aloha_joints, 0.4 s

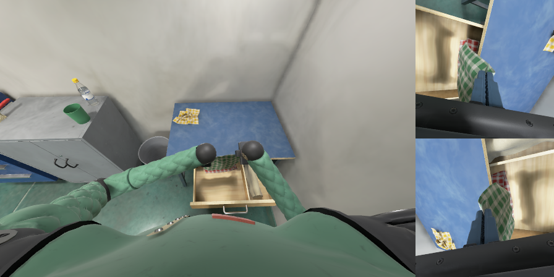R joints -9 25 -20 137 8 -96 -59, 506 -206 967, 43 0 -90, -90 -1 -43, 2. L joints 28 28 -69 129 12 -103 -15, 503 -11 965, 42 0 -91, 91 1 42, 2. Torso joints 905. Base. Camera 132 -5 1655, 58 -3 -81, -5 -100 0
[0.493, 0.484, -1.212, 2.248, 0.218, -1.801, -0.266, 0.02, -0.152, 0.442, -0.346, 2.386, 0.142, -1.671, -1.029, 0.02, 0.905, 0.000, 0.000, 0.000]

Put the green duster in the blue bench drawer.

[0.449, 0.494, -1.229, 2.159, 0.220, -1.702, -0.269, 0.01, -0.189, 0.437, -0.360, 2.288, 0.136, -1.589, -1.044, 0.01, 0.905, 0.000, 0.000, 0.000]
